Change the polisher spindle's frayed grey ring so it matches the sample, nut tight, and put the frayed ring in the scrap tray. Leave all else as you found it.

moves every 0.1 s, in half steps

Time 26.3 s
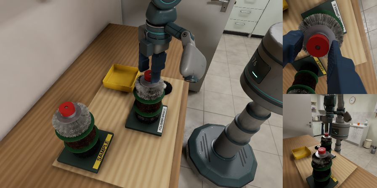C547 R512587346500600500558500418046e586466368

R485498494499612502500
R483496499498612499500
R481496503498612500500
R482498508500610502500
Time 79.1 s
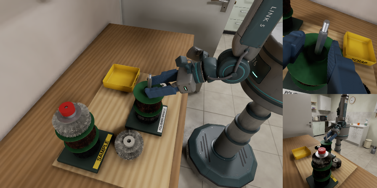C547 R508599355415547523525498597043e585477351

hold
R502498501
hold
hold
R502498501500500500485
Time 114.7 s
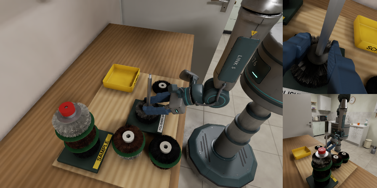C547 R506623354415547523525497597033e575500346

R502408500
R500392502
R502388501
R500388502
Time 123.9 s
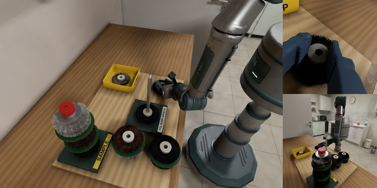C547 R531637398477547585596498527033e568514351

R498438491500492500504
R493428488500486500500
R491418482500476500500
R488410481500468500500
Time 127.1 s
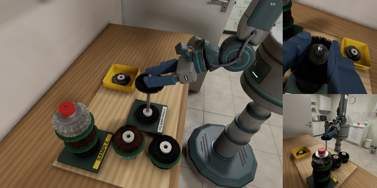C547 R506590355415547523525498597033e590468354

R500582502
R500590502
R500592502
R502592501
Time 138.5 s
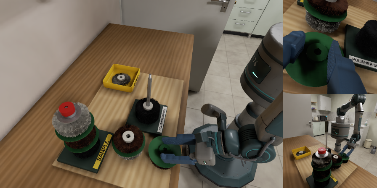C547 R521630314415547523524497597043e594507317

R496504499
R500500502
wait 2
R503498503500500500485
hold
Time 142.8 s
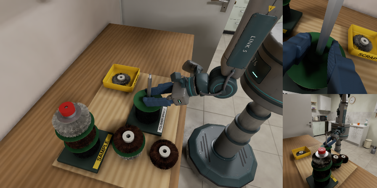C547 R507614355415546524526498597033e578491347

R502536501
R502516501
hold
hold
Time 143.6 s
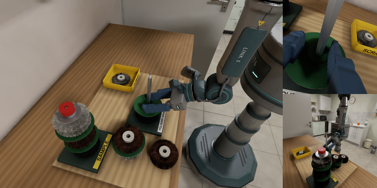C547 R507619355415547524526498597043e577496346

R507490502
R513476503
R527468501
R540470496
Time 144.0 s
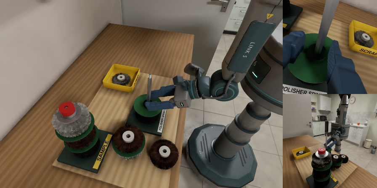C547 R510615354415547523526498597043e578492346

R550482479
R552496454
R548510430
R539518418
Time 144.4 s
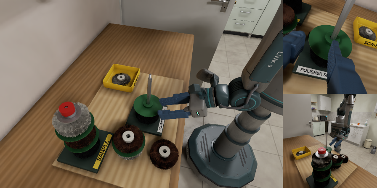C547 R521616342415547524526498597043e585491336

R527524412500498500500
R518528411
R513534412
R507538414
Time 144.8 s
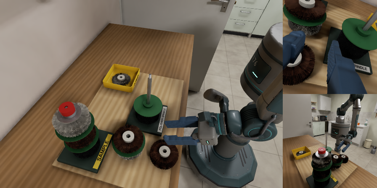C547 R524623323415547523525498597043e592498323

R502536427
R496532452
R496522476
hold
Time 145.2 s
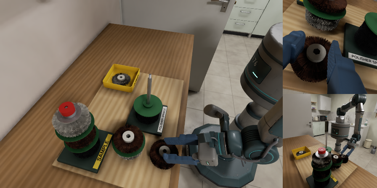C547 R523630313415547523525498597043e595507316

hold
hold
hold
R496506501
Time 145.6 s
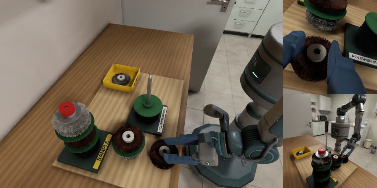C547 R523630313415547523525498597043e595507316

R490512502
R488516503
R490512500
R496506501
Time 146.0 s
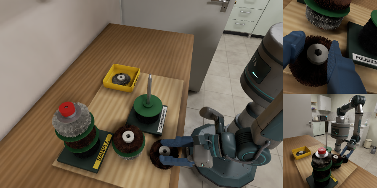C547 R520633313415547523525498597043e593511317

hold
hold
R502498501500498500485
hold
R502498501500500500500
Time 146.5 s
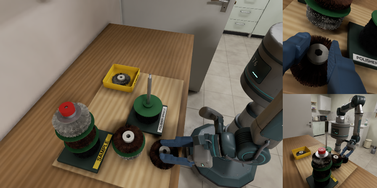C547 R520633313414547522524498597033e593511317

hold
R503484503
R501462506500500500493
R498430511
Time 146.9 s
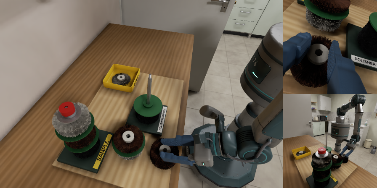C547 R520630314415547522524498597033e594508318

R497406521500500500504
R495394530
R492390535
R488392538
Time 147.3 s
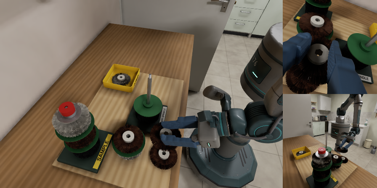C547 R519612318415547522524498597033e596488325

R487394540
R484396545
R481400552
R479406560
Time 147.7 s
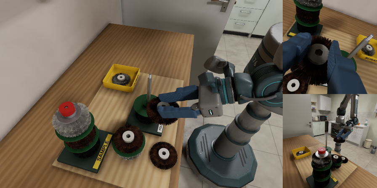C547 R515589327415547522524498597033e600469338

R475416569
R474436582
R472464591
R475490584
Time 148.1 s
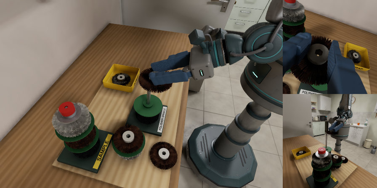C547 R509574345415547522524498597033e601458353

R484514563
R492518537
hold
R505498505
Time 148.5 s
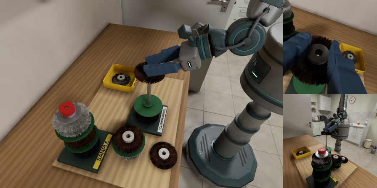C547 R506577354415547522524498597033e597460357

R505496503
hold
hold
R502516501
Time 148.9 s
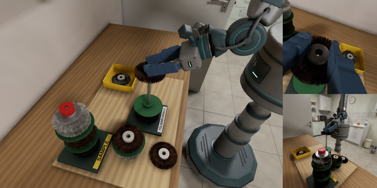C547 R506577355415547522524498597033e597460357

R503534503
R502548501
R502554501
R502572501
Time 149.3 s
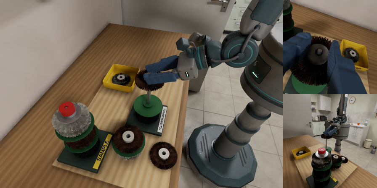C547 R506587355415547523524498597033e591467354

R502590501
R502600501
R502596501
R502574501
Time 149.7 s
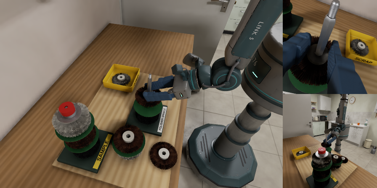C547 R506608355414547522524498597033e581485349

R502548501
R502520501
hold
hold
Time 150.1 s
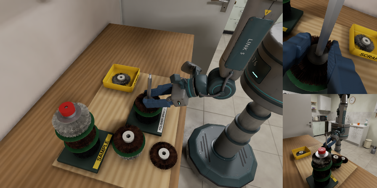C547 R506614355414546522524498597033e578491348

R502500501500500498510
hold
hold
hold
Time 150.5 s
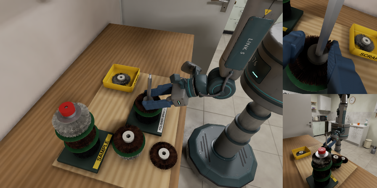C547 R506614355414547522524498597043e578491348

hold
hold
R507492502
R515476503
R531466499
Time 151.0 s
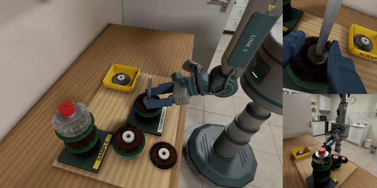C547 R508612354415547522524498597043e579489348

R548470495
R558486474
R557506447
R550526426
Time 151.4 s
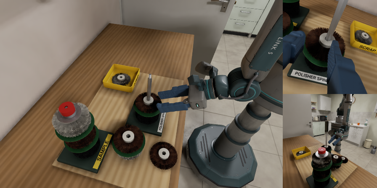C547 R520611346415547522524498597043e585485340

R537538415
R526546412
R516552412
R508556416500500500500
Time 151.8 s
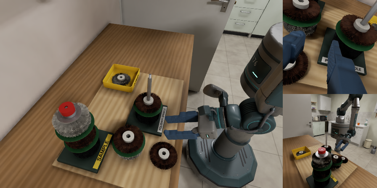C547 R524622327415547523525498597043e591496325

R503560419
R500558434
R496548458
R495530479
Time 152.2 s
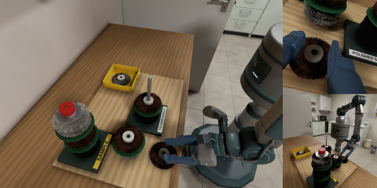C547 R523634314415547524525497597043e594510316

R499512494
hold
hold
hold
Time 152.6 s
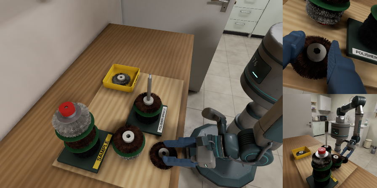C547 R523635314415547523525498597043e594512316

R496504501
R490510502
R488514501
R490512500
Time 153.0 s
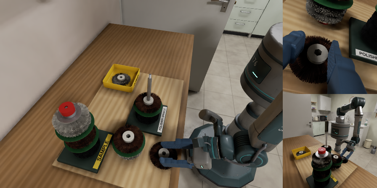C547 R521637314415547523525498597043e593515316

R496506501
hold
hold
R502496501500500500485
hold
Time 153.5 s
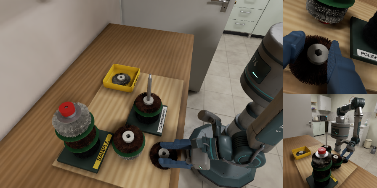C547 R520638313415547523525497597043e593516316

hold
hold
hold
hold
R503494503498500500493
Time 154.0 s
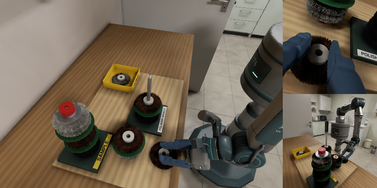C547 R520638313415547523525497597033e593516316

R503476503498500500504
R501452506
R501424512
R498406519
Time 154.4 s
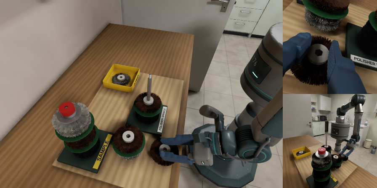C547 R520629315415547522524498597033e593507318

R495396524
R494396526
R492398529
R491400531
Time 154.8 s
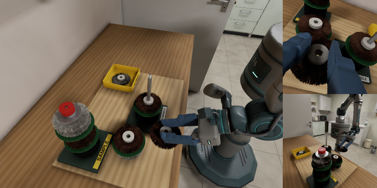C547 R519610319415547522524498597033e596486326

R488400534
R487402538
R483406547
R480410554
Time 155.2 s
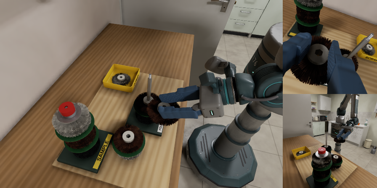C547 R516589326415547522524498597033e600469338

R477422565
R473436576
R474462587
R475484590
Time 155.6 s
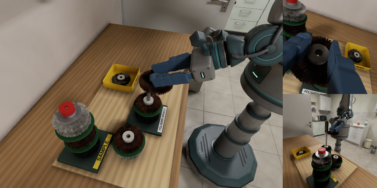C547 R509574344415547522524498597033e601458352

R482506570
R490516546
R497512521
R502502508
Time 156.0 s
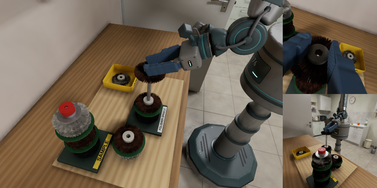C547 R506576354415547522524498597033e597459357

hold
R505496503500500500500
hold
hold
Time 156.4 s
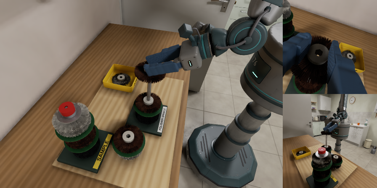C547 R506576355415547523525498597033e597459358

R500514502
R502532501
R502542501
R502546501
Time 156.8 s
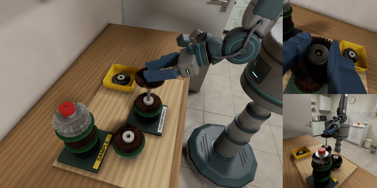C547 R506584355415547523525498597033e593464356

R502562501
R500576502
R500584502
R500582502
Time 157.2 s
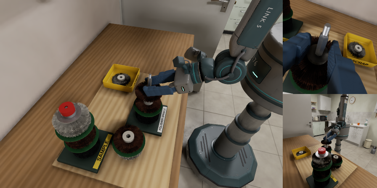C547 R506601355415547523524498597033e585477351

R500564502
R502540501
R502516501
hold
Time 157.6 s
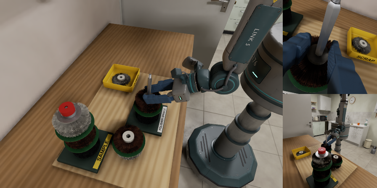C547 R506609355414547523525498597033e580486349

hold
R500500502500500500510
hold
hold
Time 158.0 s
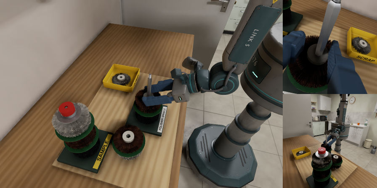C547 R506609355414546523525498597043e580486349

hold
R507490502
R515474503
R529462501
R546464495500502500500
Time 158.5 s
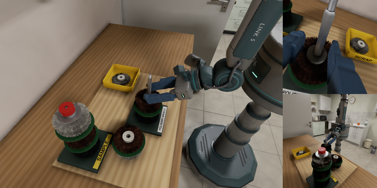C547 R509605355414547523524498597043e582482349

R546474478
R531486457500502500500
R503498437500504500500
R478510421500506500500
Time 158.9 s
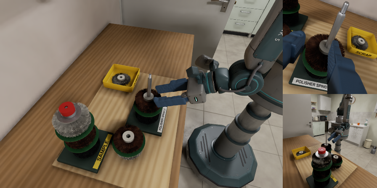C547 R515602346415547524526498596043e588479342

R459518416500506500500
R448520417500506500500
R441524426500506500500
R437530432498504501500
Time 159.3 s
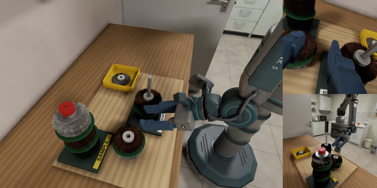C547 R503607328417547530532497595043e588490332

R442530445498502501500
R455528467
R473518484
R490506497
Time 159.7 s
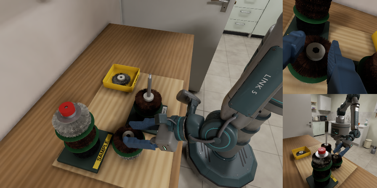C547 R493614319417547531534497594043e585501329

hold
hold
hold
R495504504
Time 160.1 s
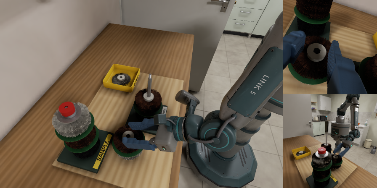C547 R493614319417547530533498594043e585501329

R489512504
R489516504
R490512501
hold
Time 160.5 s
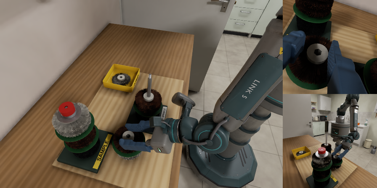C547 R490617319417547530533498594043e584505330

R501500502
hold
hold
R503496501500500500485
hold
